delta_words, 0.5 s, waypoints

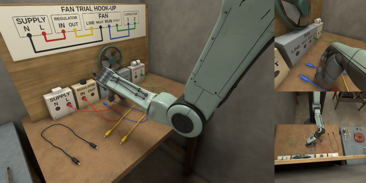R -132 431 714, -33 89 31, 69 0 72, 13, tips 22 34 129, 23 79 131, 8 52 89, -13 48 80. Base. Camera 465, -2 48 88, 100 4 0

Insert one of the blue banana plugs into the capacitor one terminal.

R left 28 down 26 away 27 cw 1 open 1t500499500i500500500m500500499r500500500 B500500500
